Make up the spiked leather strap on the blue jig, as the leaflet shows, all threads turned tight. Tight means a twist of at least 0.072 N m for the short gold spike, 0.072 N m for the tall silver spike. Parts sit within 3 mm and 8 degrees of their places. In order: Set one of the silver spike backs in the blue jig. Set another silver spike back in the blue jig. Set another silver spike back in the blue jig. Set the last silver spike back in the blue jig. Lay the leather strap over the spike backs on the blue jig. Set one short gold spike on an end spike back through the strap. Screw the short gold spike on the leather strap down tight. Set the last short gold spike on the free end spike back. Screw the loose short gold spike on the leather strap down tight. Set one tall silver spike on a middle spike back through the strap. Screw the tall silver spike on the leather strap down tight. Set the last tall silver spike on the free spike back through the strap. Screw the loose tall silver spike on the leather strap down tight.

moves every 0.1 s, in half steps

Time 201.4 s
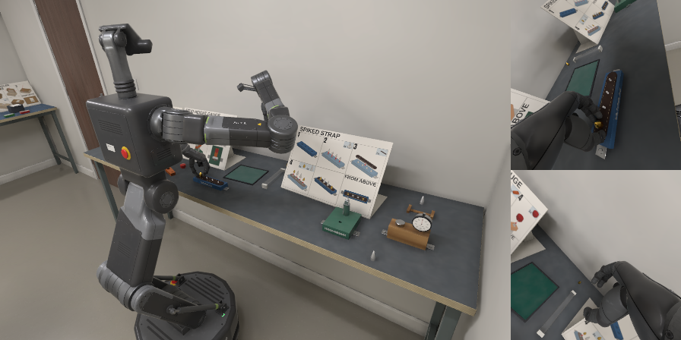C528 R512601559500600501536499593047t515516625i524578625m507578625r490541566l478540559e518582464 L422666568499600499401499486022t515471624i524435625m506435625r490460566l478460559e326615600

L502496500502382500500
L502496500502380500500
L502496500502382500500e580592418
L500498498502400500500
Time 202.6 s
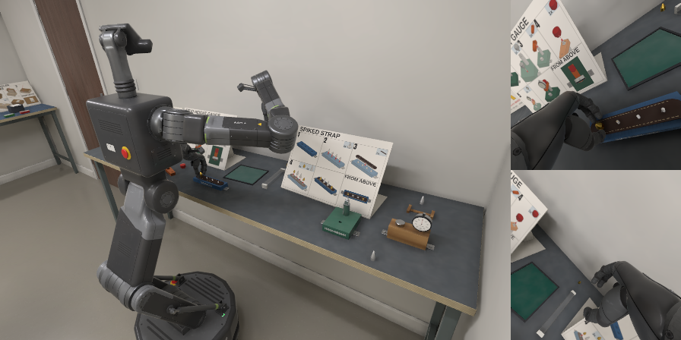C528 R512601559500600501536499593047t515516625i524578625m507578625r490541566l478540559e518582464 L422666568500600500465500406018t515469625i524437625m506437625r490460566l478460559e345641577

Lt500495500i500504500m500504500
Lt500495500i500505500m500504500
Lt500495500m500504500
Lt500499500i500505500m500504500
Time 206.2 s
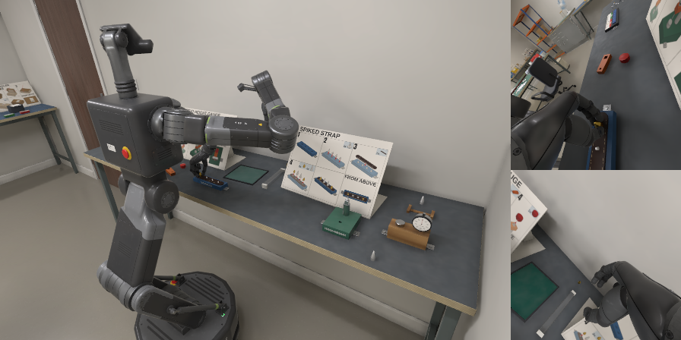C528 R512601559500600501536499593047t515516625i524578625m507578625r490541566l478540559e518582464 L423667568501600500598499481007t515464624i523443625m506442625r490458556l478458551e388590602

L496498499502598500500e535472484
L496498499502572500500
L498500500502542502500
hold
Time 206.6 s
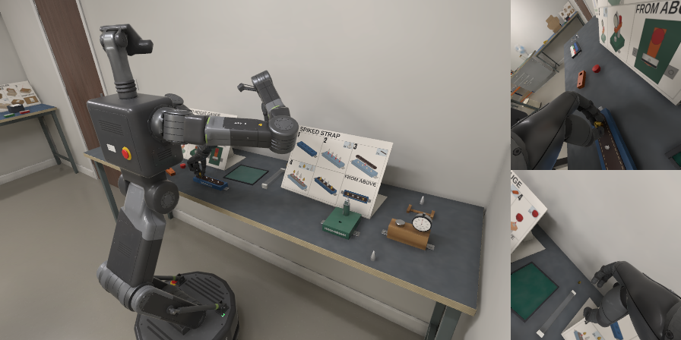C528 R512601559500600501536499593047t515516625i524578625m507578625r490541566l478540559e518582464 L422666568500600500581500441007t515464624i523443625m506442625r490458556l478458551e393586600

L498498500500502500500
hold
Lt499491497i500504499
Lt499496499i500502500m500502500
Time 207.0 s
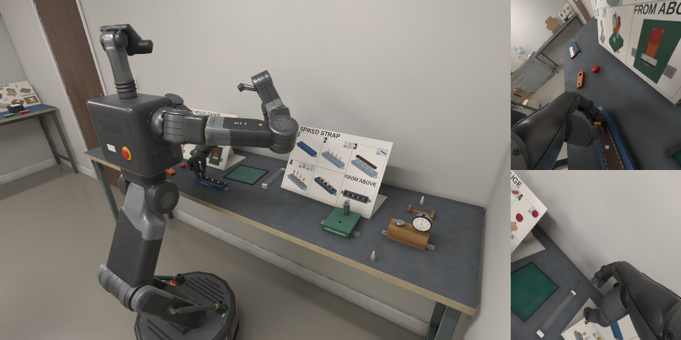C528 R512601559500600501536499593047t515516625i524578625m507578625r490541566l478540559e518582464 L423666568500600500581500442007t515464624i524442625m506442625r490458556l478458551e393586600

L496500499500498500500t500501500i499500500m500499500
Li499499500
L496500499500498500500t500501500i500498500m500498500
L498498500500490500500t500502500i500497500m500497500
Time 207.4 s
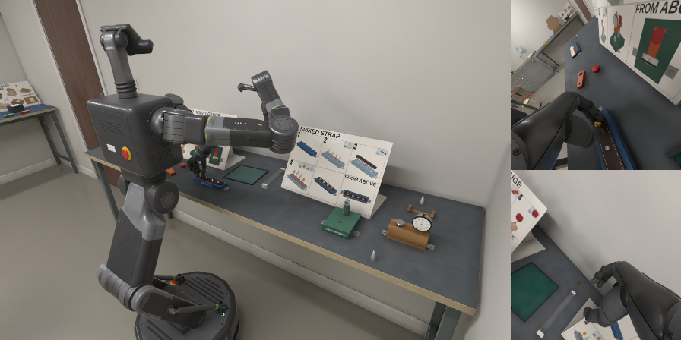C528 R512601559500600501536499593047t515516625i524578625m507578625r490541566l478540559e518582464 L422667568500600500582500443011t515466625i523441625m506440625r490458556l478458551e393586600

L498496500500480500500t500503500i500496500m500496500
L498496500500460500500t500506500i500495500m500496500r500502503l500501503
L496496501500438500500r500502506
L496498501500416498500m500498500r500500505
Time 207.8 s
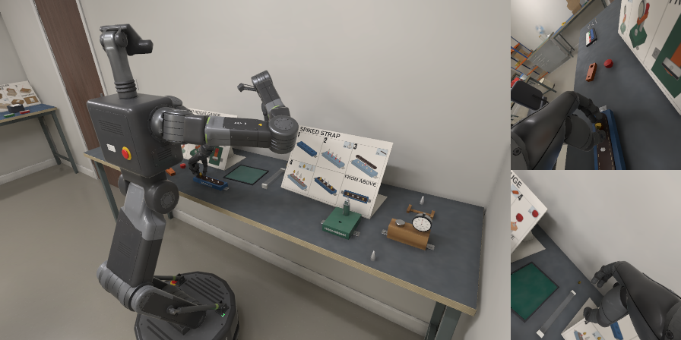C528 R512601559500600501536499593047t515516625i524578625m507578625r490541566l478540559e518582464 L422666568500600500596500470021t514472625i523436625m506436625r490460560l478459554e391588601

L496498499500398498500t501501500r500500503l501502503e465522516
L496498499500386500500r500500502l501502503
L498496498500382500500i500499500r500500502l501501503
L496498501500382500500r500500502e431522528
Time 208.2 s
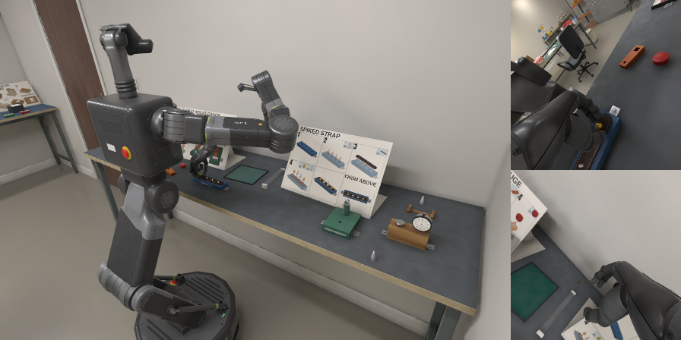C528 R512601559500600501536499593047t515516625i524578625m507578625r490541566l478540559e518582464 L422666568500600501590500544022t515472625i523435625m506435625r490459563l479461557e382593604

L496498501500384498500r500500502l500500502
L496498501500384498500r500500502e411512531
L498498498500384498500
L498498498500384498500l500500501
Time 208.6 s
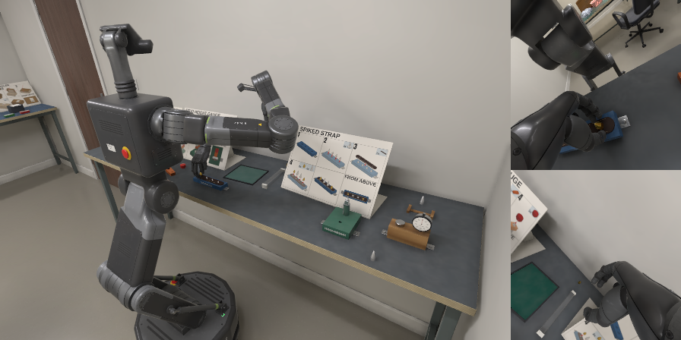C528 R512601559500600501536499593047t515516625i524578625m507578625r490541566l478540559e518582464 L422666568499600501532499595023t515472625i523434625m506435625r490459566l479461559e366596610

L498498498500382498500e389506517
L496498499500382498500
L498498498500384498500r500501500e399488509
L497498497499390496500
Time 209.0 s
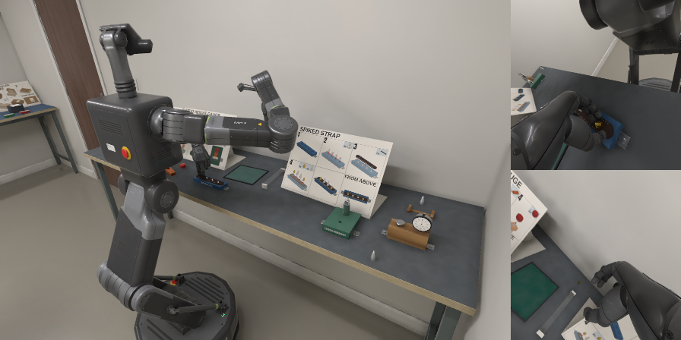C528 R512601559500600501536499593047t515516625i524578625m507578625r490541566l478540559e518582464 L422666568499600501455499589023t515472625i523434625m506435625r490460566l479461559e346596612

L497498497499400496500e425502495
L499498494500406498500e426536480
L499498494500406498500e428572461
L499498496502404498500e434598443
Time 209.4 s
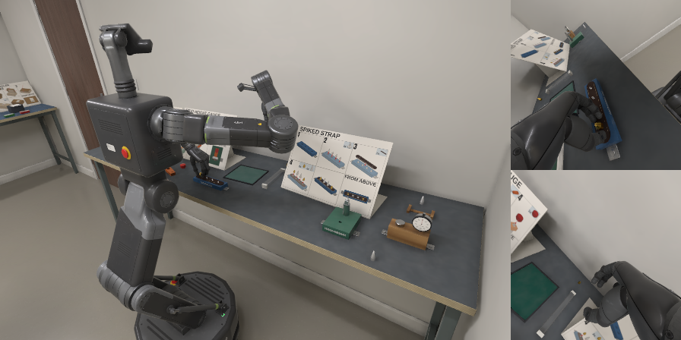C528 R512601559500600501536499593047t515516625i524578625m507578625r490541566l478540559e518582464 L422666568499600499410499544023t515472625i523434625m506435625r490460566l479461559e331602608

L498498498502400498500
L500498500502394500500
L502496500502388500500
L504496499504384499500
